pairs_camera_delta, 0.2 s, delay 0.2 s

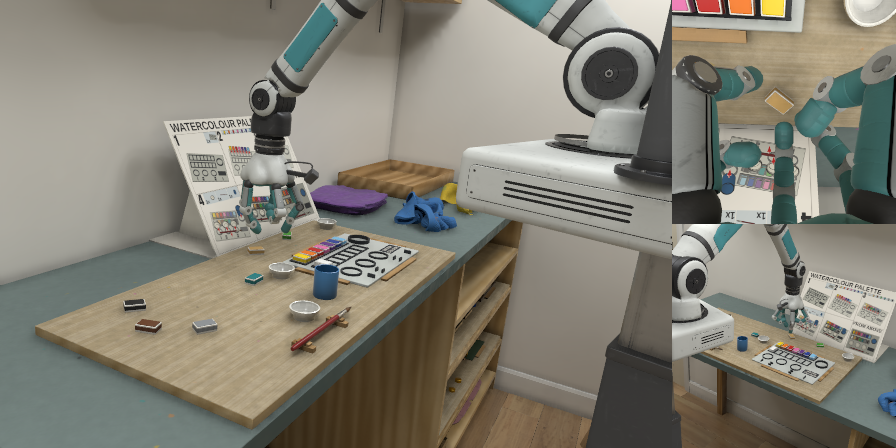R -144 3 1158, -9 96 27, -98 -4 -19, 36, tips 0 -41 147, 26 -8 108, 11 14 146, -11 15 147, -26 -8 109. Base. Camera 406, 9 -96 -27

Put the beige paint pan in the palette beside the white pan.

position x=-27 y=-1 z=+10 rotation rx=+0.7 ry=-10.8 rz=-3.6 grip=+1 thumb thumb_x=+0 thumb_y=+0 thumb_z=+0 index index_x=+0 index_y=+0 index_z=+0 middle middle_x=-1 middle_y=+0 middle_z=+0 ring ring_x=+0 ring_y=+0 ring_z=+0 little little_x=+0 little_y=+0 little_z=+0 | base forward=+0 left=+0 turn_left=+0.0
